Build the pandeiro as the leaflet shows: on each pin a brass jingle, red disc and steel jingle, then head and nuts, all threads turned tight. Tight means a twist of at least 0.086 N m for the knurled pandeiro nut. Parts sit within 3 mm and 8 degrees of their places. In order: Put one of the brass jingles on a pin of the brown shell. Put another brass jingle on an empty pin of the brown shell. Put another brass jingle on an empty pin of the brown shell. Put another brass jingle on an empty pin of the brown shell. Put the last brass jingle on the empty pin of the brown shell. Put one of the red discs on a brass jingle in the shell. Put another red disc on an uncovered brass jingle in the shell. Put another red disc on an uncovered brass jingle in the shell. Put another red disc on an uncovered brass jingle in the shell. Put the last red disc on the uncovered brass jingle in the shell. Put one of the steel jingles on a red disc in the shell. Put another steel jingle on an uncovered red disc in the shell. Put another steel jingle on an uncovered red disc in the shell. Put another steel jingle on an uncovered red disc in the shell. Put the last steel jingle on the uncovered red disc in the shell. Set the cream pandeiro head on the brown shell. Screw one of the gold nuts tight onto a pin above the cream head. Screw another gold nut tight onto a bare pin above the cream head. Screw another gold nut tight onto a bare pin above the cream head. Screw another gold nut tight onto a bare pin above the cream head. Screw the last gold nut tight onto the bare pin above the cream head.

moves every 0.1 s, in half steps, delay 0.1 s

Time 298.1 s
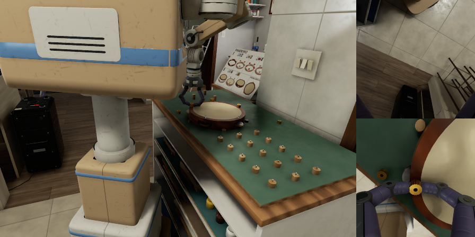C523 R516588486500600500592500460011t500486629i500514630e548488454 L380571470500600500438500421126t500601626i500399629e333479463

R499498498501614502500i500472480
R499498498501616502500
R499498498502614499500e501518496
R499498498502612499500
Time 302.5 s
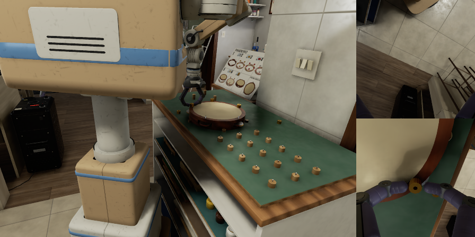C523 R516587486500600500416500445022t500480630i500519630e547484455 L380571470500600500438500421126t500601626i500399629e333479463

R501498498500384500500e495498504
R501498498500380500500e499504502
R501498498500382500500e498506501
R501496498500384500500e498504501
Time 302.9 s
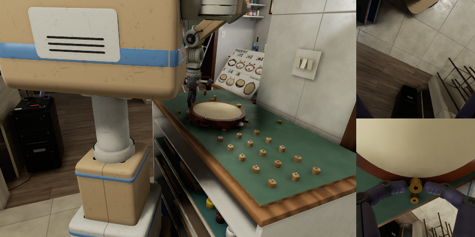C523 R516587486500600500494500400022t500480630i500519630e546482456 L380571470500600500438500421126t500601626i500399629e333479463

R501498496500382500500
R501498496500384500500e496502501
R499496498500384500500e499506502
R501498498500382500500
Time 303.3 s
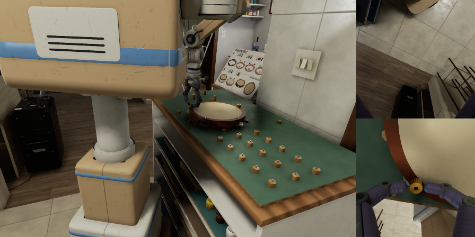C523 R516587486500600500561500421022t500480630i500519630e545482456 L380571470500600500438500421126t500601626i500399629e333479463

R501498498500382500500e497502503
R501496498500380500500e498502501 Le501500502
R503498497500382500500e500504500 Le501500502
R501498498500384500500
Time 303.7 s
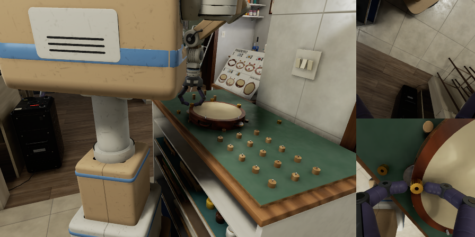C523 R516587486500600500600500493022t500480630i500519630e545482456 L380571470501600500438500421126t500601626i500399629e333479463

R501498498500382500500
R501496498500390500500
R501498498500428500500
R501498498500470500500
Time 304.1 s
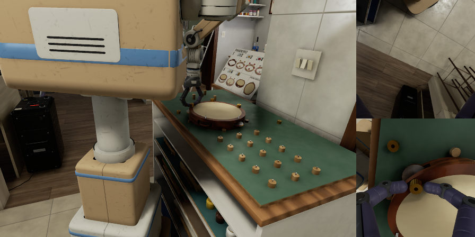C523 R516587486501600500570500572022t500480630i500519630e543479456 L380571470500600500438500421126t500601626i500399629e333479463

hold
hold
R503498497501502502500t500506500i500495500
R505498496501506502500
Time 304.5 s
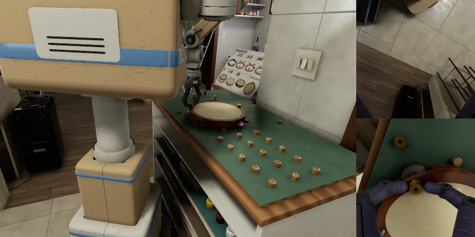C523 R516587486501600500565500576022t500480630i500519630e543479456 L380571470500600500438500421126t500601626i500399629e333479463

R505498494501510502500i500495500
R503498497500520500500t500498500i500495500
R503498497500554500500t500501498i500495497
R501498498500590500500t500509494i500485491
